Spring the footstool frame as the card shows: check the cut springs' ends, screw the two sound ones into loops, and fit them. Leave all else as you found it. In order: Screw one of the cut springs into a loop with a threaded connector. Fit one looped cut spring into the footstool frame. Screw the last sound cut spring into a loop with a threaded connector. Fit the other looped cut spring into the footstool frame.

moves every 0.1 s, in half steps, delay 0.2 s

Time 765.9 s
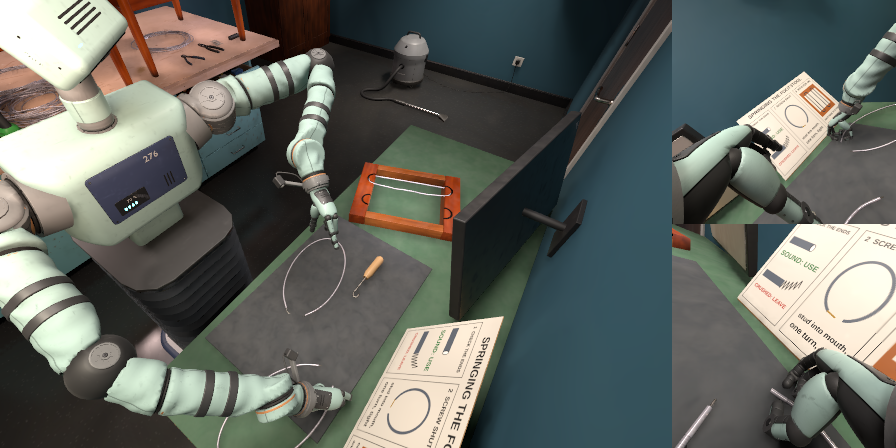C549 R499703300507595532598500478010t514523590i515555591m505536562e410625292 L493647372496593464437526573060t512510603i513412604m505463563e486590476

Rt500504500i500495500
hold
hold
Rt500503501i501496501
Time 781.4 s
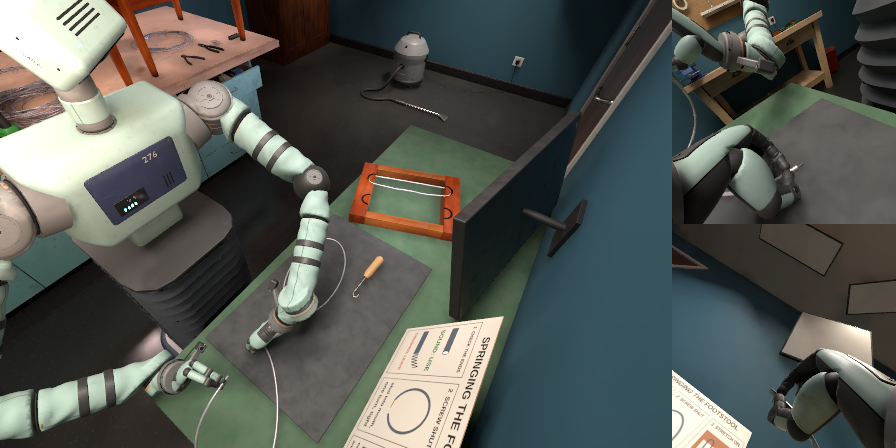C549 R449657293595504469503400498000t515531592i516542592m505538553e349645277 L451704331476595520564500577000t515469590i516456592m506463562e484630403

Lt500495498m500500498
hold
Lt500494498i501506497
Lt500493497i501507496m500500499
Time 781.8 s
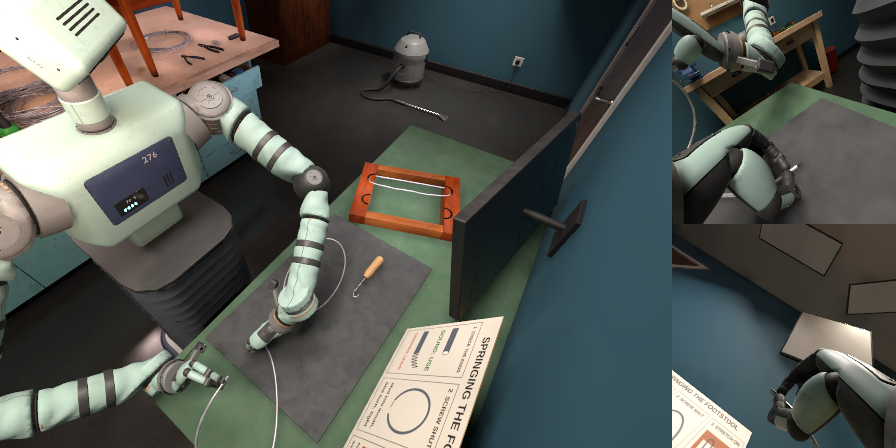C549 R449657293595504469503400498000t515531592i516542592m505538553e349645277 L451704331476595520564500577000t515470590i516457591m506463560e484630403

hold
Lt500492496i501508495m500500499
Lt501491496
hold
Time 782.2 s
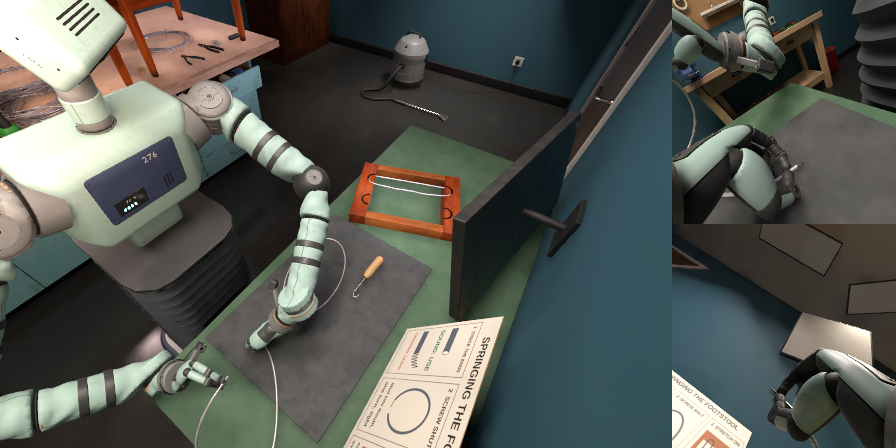C549 R449657293595504469503400498000t515531592i516542592m505538553e349645277 L451704331476595520564500577000t515470590i519458591m506463559e484630403

R500496502 Lt502490495i501509494m500500499
R500490502 L500494502
R500482502 L500490502t502489494i502510493
R500480502 L500488502t502488494m500500499
